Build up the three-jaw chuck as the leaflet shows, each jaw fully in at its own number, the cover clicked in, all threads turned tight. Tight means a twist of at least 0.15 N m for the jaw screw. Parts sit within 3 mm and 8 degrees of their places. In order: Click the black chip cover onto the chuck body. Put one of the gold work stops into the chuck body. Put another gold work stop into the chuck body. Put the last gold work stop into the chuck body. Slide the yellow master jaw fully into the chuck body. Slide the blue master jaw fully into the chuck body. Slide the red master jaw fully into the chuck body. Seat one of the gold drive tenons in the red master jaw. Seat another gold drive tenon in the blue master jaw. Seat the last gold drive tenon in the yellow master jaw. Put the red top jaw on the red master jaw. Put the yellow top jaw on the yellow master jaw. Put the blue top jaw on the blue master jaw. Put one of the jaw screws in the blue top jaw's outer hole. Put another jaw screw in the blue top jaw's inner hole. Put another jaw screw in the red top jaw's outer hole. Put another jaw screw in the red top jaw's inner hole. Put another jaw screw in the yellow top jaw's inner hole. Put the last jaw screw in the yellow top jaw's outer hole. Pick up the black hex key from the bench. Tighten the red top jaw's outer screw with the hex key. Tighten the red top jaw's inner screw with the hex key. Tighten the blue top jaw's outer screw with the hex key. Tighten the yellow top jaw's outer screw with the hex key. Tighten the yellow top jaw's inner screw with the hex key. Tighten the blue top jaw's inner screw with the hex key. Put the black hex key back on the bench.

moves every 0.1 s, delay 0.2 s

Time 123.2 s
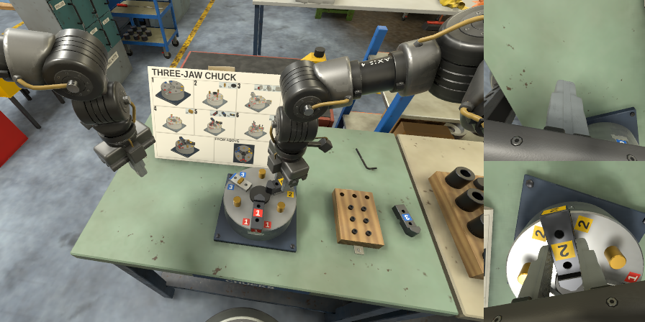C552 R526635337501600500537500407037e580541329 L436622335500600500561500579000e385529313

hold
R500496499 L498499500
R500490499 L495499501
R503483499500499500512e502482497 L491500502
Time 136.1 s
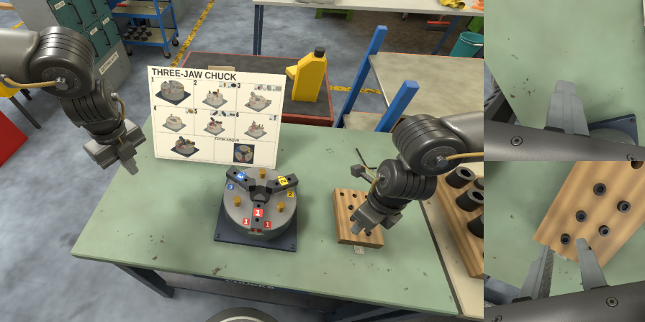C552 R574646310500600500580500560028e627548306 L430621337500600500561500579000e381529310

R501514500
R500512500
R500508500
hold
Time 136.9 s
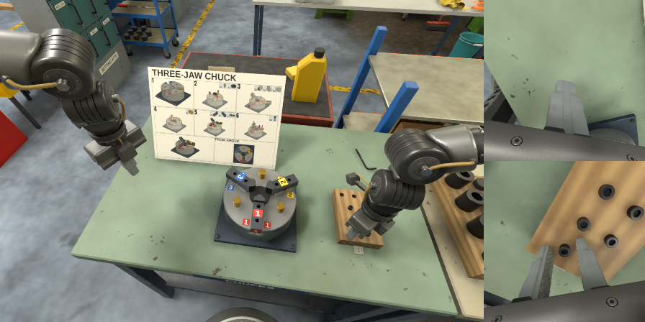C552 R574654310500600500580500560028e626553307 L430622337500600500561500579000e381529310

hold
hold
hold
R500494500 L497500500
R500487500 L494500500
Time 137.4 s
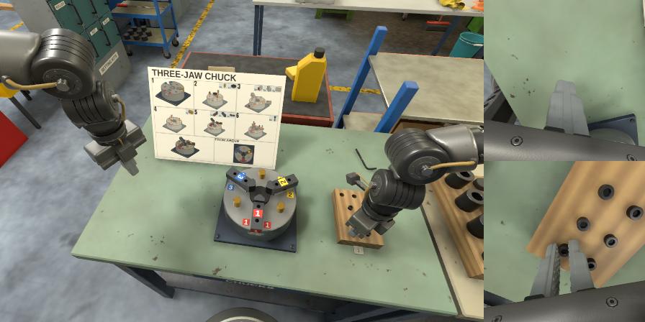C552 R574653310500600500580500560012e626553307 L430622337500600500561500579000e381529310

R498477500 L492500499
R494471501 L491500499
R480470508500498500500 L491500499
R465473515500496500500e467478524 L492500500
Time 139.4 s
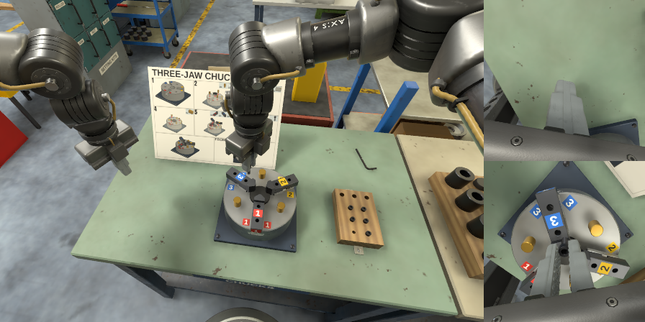C552 R500620341500600500563500577012e555528327 L425622336500600500561500579000e378530308

R490504504
R497501501500499501500
hold
hold
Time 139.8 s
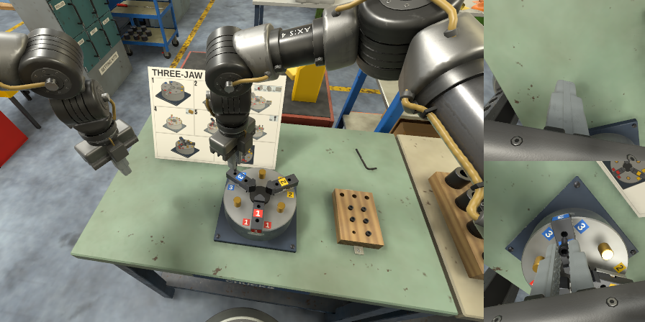C552 R494622344500600500562500579012e548530327 L425622337500600500561500579000e377530308

R500500500
R500501500
R500503500
R500506500
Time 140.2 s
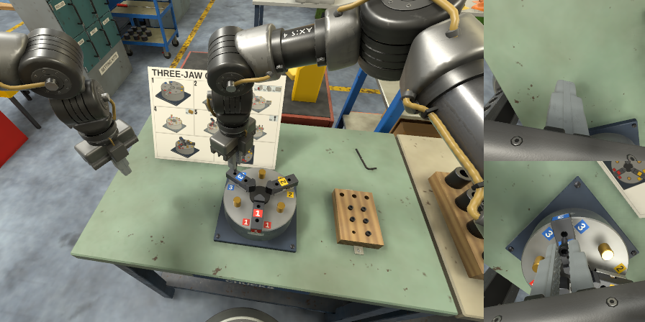C552 R494623344500600500562500579012e549530327 L425622337500600500561500579000e377530307

R500509500
R500512500
R500514500
R500513500
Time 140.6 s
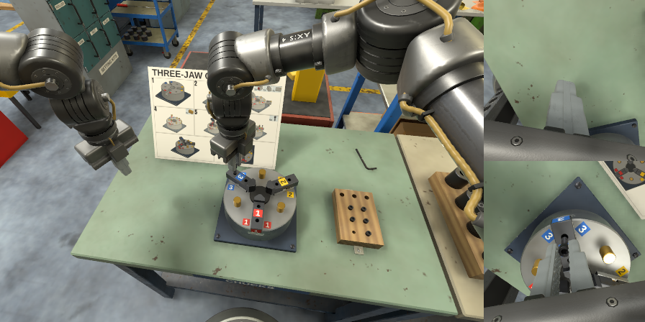C552 R494626344500600500562500579012e548533327 L425622337500600500561500579000e377530308

R500511500
R500508500
R500506499
R500504500
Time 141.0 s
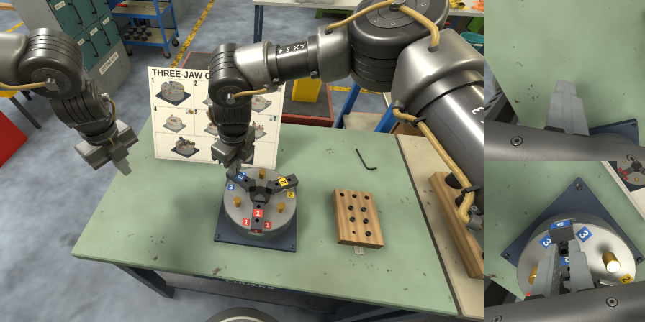C552 R494630344500600500562500579012e548535328 L425622337500600500561500579000e377530307

hold
hold
hold
R500502500500500500510
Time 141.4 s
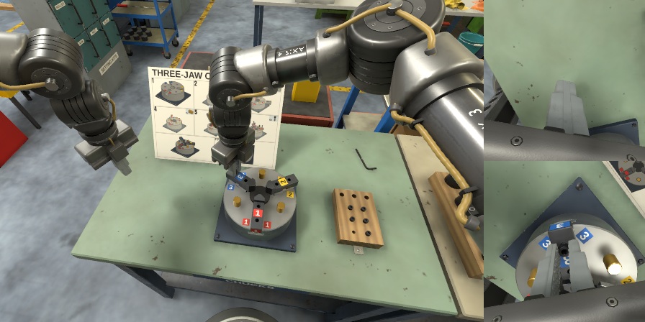C552 R494631344500600500562500579012e547536328 L425622337500600500561500579000e377530308

hold
hold
hold
R500498499
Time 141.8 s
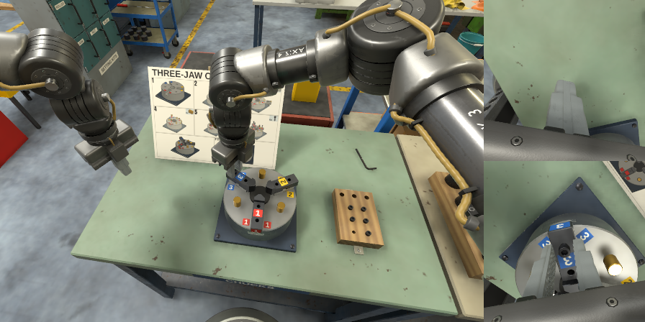C552 R494632344500600500562500579022e547537328 L425622336500600500561500579000e377530307

R501492499
R503487499500501500506
R512485495
R524487490500502500500
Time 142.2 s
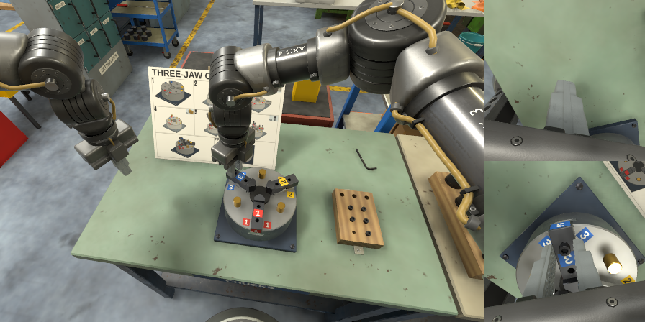C552 R494629344500600500562500578028e548535328 L425622337500600500561500579000e377530308

R539490485500503499500
R549493482500504500500
R555498479500505500500e555494499
R556502478500505500500e553495496
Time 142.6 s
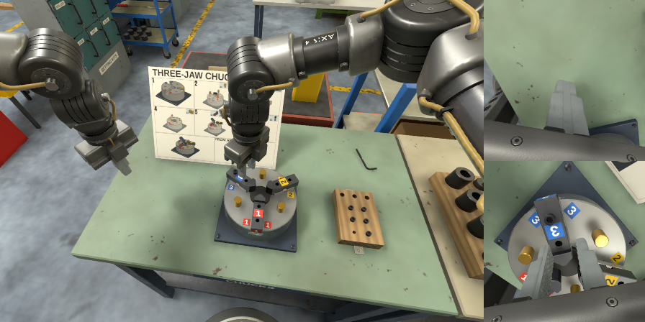C552 R504625340500600500564499577028e557532328 L425622337500600500561500579000e378530307

R555508477499505500500
R553512478499504500500
R553517479499504499500
R554518479500504499500
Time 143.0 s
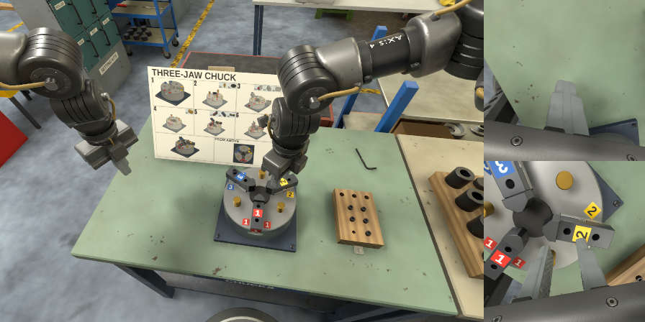C552 R525626331499600501569500572028e578530327 L425622337500600500561500579000e377530308

R554518479500505500500
R553517479500505500500
R553517479499505500500e550512478
R553518478499504500500e548511475
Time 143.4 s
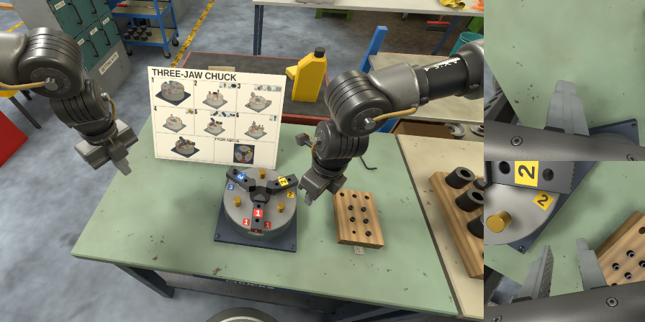C552 R546633323500600501573500568028e598535323 L425622336500600500561500579000e377530307

R553518478500504500500e551514470
R552517479500504500500e548516467
R547515481500504499500e544515467
R540512484500504500500e534509470
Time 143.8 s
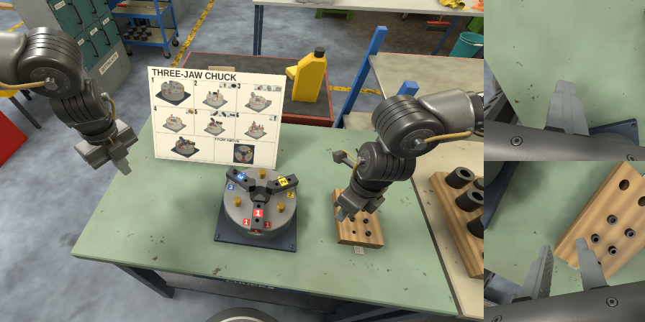C552 R569641314500600500578500563028e622542310 L425622337500600500561500579000e377530307

R529510488e525507476
R520507492500502500500e519505481
R511504496
hold
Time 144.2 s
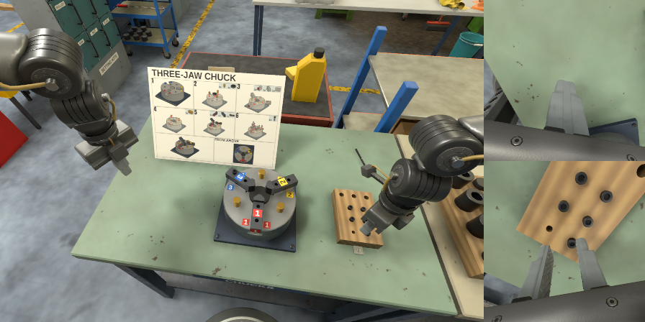C552 R581645309500600500580500560028e633546300 L425622337500600500561500579000e377530308

hold
hold
hold
hold
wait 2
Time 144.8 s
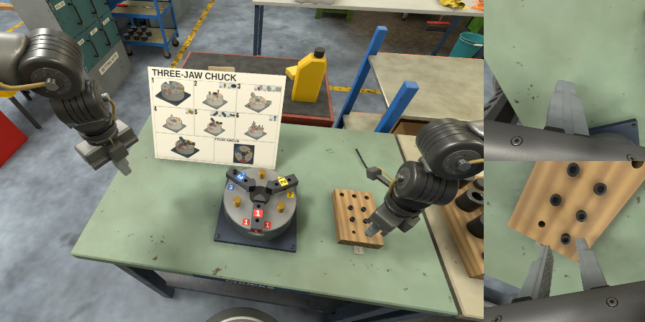C552 R583646309500600500580500560028e635546299 L425622337500600500561500579000e377530308

R500505500
R501510500
R501514500
R501513501
R500513500
R500512500
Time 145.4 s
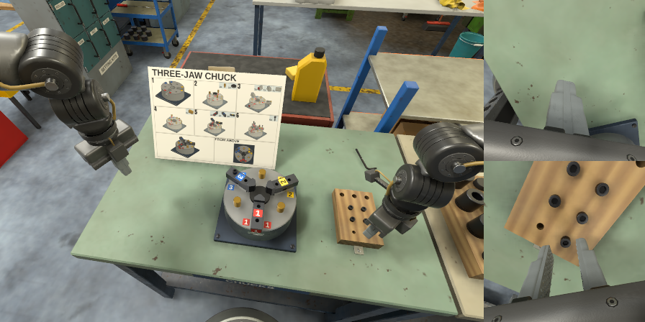C552 R583649309500600500580500560028e634548299 L425622337500600500561500579000e377530308

R500508500
hold
hold
R500500500500500500472
